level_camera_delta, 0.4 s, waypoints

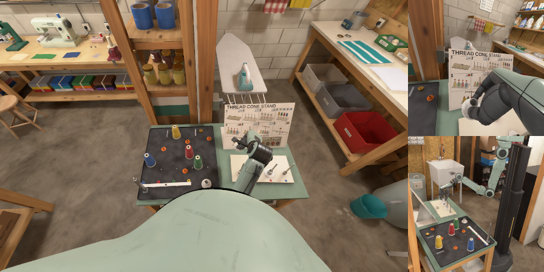R 195 718 464, -29 92 25, 56 -5 83, 9, tips 20 36 148, 21 74 150, 8 54 76, -14 51 68. Base. Head 12 54. Camera 1747, 0 81 58, 100 0 0

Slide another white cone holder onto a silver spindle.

R641485456500509500491t501513497i502488497m500500500r500500500 B500500500
